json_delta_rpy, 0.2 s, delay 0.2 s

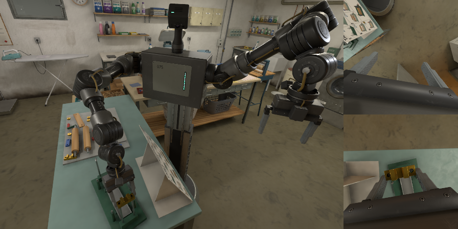R 621 -3 1016, 16 27 -95, 85 -52 0, 72. L 427 486 1357, 0 0 -100, 0 100 0, 110. Base. Camera 946 292 1668, -81 -28 -52, -35 94 5

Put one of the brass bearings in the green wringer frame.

{"right": {"position": {"x": 0.4, "y": 0.9, "z": -31.9}, "grip": 0.52}}
